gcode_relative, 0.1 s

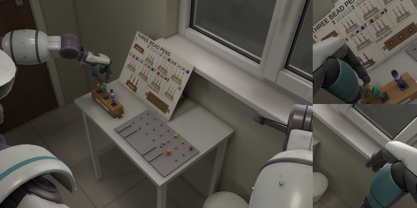R 594 -582 1175, -1 0 -100, 100 0 -1, 119, tips 21 -14 152, 30 130 154, 6 130 155. L 755 326 892, 4 -1 -100, -97 24 -4, 0, tips 17 -44 153, 27 -69 155, 9 -55 88. Base. Camera -16 -640 1823, 57 47 -67, 64 -77 0

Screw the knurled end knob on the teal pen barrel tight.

T2 G91 G1 X0.0 Y0.0 Z0.0 A0.0 B0.0 C0.0 S0.1
T2 M100 (thumb) -0.6 -0.4 1.1
T2 M100 (index) 1.3 1.3 0.9
